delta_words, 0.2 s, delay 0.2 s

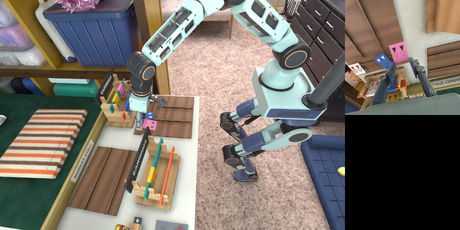R -172 563 438, -22 98 4, -15 1 -99, 47. Base. Camera 642, -5 77 63, 100 7 0

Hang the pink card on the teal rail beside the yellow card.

R right 75 up 42 near 34 tipaway 3 cw 1 tipleft 17 close 2 B500500500
